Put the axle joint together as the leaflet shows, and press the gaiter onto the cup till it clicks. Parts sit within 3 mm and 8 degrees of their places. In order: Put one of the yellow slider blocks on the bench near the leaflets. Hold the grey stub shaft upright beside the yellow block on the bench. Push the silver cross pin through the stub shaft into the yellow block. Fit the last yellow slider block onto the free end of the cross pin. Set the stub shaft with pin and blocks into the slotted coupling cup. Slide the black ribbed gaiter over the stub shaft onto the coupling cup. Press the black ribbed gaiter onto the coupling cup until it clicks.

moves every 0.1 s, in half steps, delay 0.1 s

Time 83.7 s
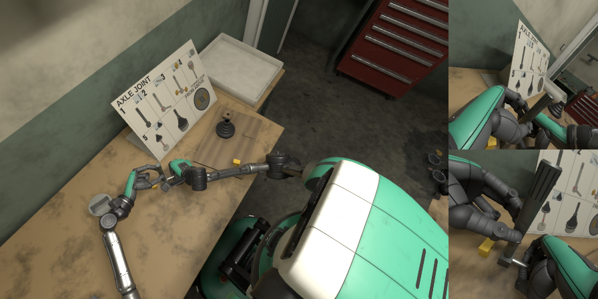C562 R473716330477597491457498590001t518535606i519557607m507543571r490540563l479540556e573693337 L462690324584530546547503412012t516469624i524441625m507441626r490457556l478458551e475684207

Ri501494497m500500497r500500497l500500498
Rm500500497r500501497l500500498
hold
R498500499t501506497m500500497r500501498l500501498
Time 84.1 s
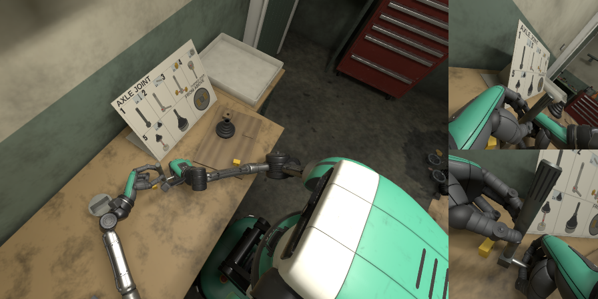C562 R473716330477597491457498590000t517535606i518557608m507543567r490540559l479541553e573693337 L462690324584530546547503412012t516469624i524441625m507441626r490457556l478458551e475684207

R495500496
R490500493
R486500492m500501499r499501499l500500499
R486498492
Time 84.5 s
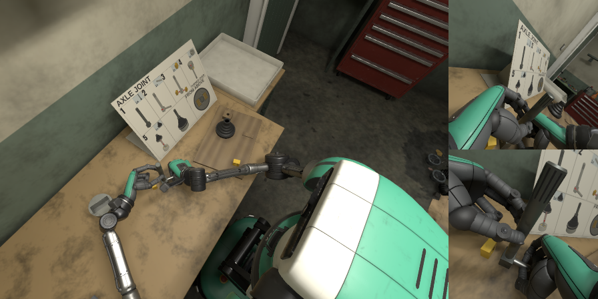C562 R472716330477597491457498590000t518535606i518557608m507543564r490541557l478542552e572692336 L462690324584530546547503412012t516469624i524441625m507441626r490457556l478458551e474684207

R486498492
hold
hold
hold
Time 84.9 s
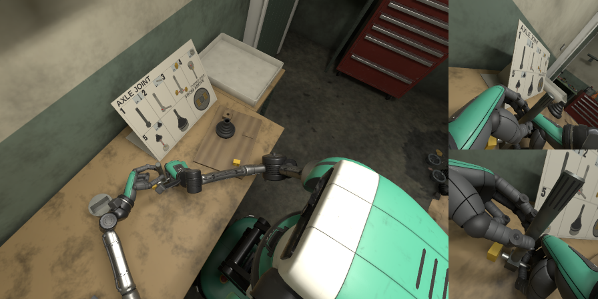C562 R469716328477597491457498590001t518535606i518557608m507544563r490542556l478541551e570692335 L461690323584530546547503412012t516469624i524441625m507441626r490457556l478458551e474684207

R498500499
R496500498
R496500498 L498500499
R496500498500498500500 L496500498500498500500
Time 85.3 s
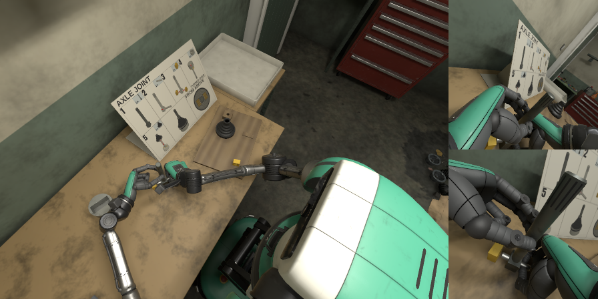C562 R468716328477597491457498590001t518535606i518557608m507544563r490542556l478541551e569692335 L462690324584530546547503412012t516469624i524441625m507441626r490457556l478458551e474684207

R493500497 L494500498
R489500495 L492498494
R490500493 L490498493
R488498493t501505498m500501499r500501499 L487500494
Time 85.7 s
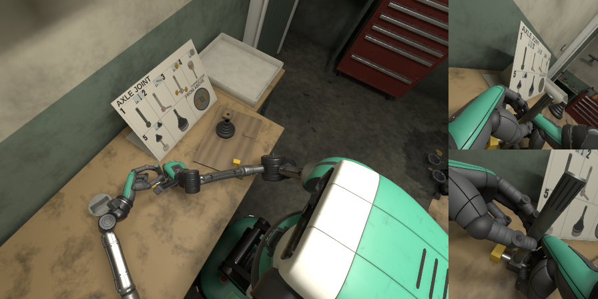C562 R467716327477597491456498590001t517535606i519557608m507544563r490542556l478541551e568692334 L460690323584530546548503412012t516469624i524441625m507441626r490457556l478458551e474683207

R488500493 L487500494
R487500494 L488498493
R488500493 L490498493
R490500493 L489498495
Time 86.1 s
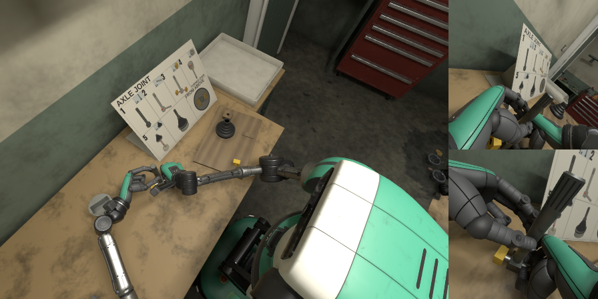C562 R465716326477597491456498590001t517535606i519557608m507545562r490543556l478541551e566691333 L458690322584530546548503412012t516469624i524441625m507442626r490457556l478458551e474683207

hold
L498500499
hold
R500500500
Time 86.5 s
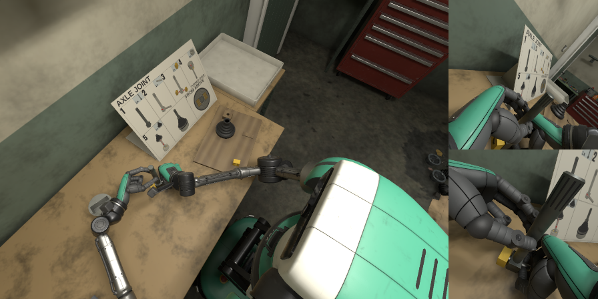C562 R463716325477597491456498590001t517535606i519557608m507545562r490543556l478541551e564691332 L456690321584530546548503412012t516469624i524441625m507442626r490457556l478458551e474683207

Rt501504499i501495498
Rt500501499i500498499
Rt500499500i500501500
Rt500499500
Rt500498500i500502500
